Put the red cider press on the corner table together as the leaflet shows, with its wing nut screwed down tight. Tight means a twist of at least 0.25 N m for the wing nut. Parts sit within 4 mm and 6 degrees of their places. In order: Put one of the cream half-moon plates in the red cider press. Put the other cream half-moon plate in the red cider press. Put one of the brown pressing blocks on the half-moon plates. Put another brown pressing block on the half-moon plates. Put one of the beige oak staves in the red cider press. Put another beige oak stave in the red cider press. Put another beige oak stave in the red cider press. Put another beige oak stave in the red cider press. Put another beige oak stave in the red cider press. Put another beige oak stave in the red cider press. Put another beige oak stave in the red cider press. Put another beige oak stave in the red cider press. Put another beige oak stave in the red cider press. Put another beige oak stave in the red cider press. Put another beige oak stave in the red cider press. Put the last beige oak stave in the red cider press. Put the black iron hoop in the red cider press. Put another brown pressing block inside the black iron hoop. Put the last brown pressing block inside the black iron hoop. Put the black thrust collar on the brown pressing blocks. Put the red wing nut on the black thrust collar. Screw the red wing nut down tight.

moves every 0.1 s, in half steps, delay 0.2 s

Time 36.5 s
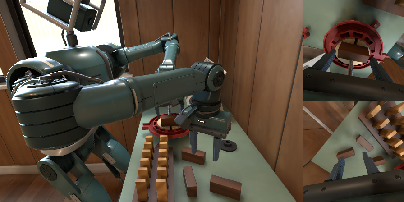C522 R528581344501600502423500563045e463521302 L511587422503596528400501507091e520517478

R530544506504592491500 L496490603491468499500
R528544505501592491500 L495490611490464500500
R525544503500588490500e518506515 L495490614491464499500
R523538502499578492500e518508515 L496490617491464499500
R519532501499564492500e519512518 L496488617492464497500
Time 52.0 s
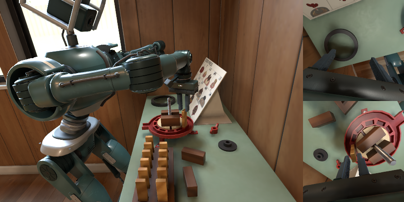C522 R525583420500600501417500556020e492522352 L507578516500600499443499418091e444541551

R437510453500550500506e484484440
R421520442499564502500
R411524435499570502500
R409526431500572500500
R411526432499570502500
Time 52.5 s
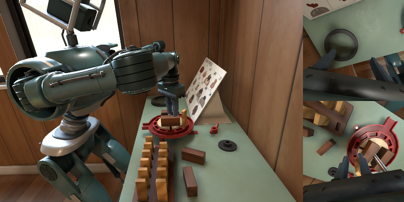C522 R510582409501600500448500585026e489517339 L507578516500600499443499418091e444541551

R421522442499562502500
R435520454499552502500
R456518469499536502500
R477516481499520502500
R489510492
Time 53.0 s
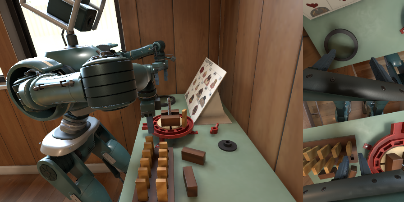C522 R488588393500600500503500600026e479517320 L507578516500600499443499418091e444541551

R497502498500502500500
R500500500
hold
R500504500
R501518498
R501532498500498500500
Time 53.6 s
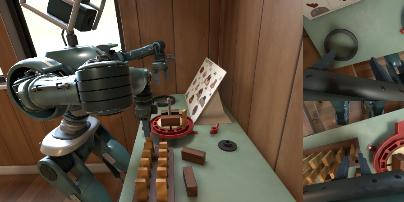C522 R486590391500600500509500600026e478518318 L507578516500600499443499418091e444541551

R501532498
R500524500500500500474
R502514501
hold
R500502500
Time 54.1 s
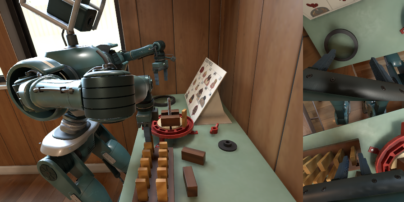C522 R486596391500600500508500600026e479522318 L507578516500600499443499418091e444541551

hold
hold
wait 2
R500474500
R502446501500498500500e492464497
R505426506500492500500e491452499
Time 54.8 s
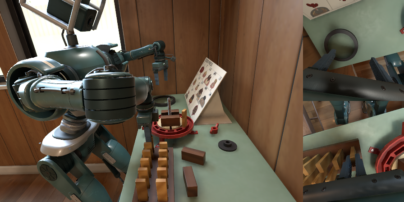C522 R486597391500600500509500600011e479523318 L507578516500600499443499418091e444541551

R512418514500482500500
R535422534502458501500
R558428553502432501500
R570432564500418500500
R574432569500412500500
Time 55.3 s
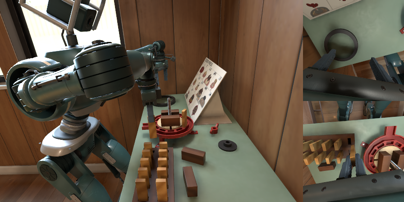C522 R492576396500600500484500599011e478512320 L507577516500600499443500418091e444541551

R579438572500410500500
R583448573501410498500
R585460574501412498500
R583472573501416498500
R569490561501430498500
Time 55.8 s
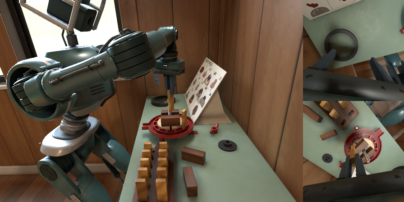C522 R514560416499600500416499554011e488509342 L507578516500600499443500418091e444541551

R553512547501450498500
R533548526501470498500
R516584509500488497500
R504594501
R503586500
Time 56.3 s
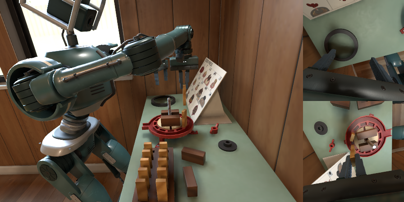C522 R528561429499600500400499508011e492513363 L507578516500600499443500418091e444541551

R501564498500500500500
R501542498
R500520500
hold
hold
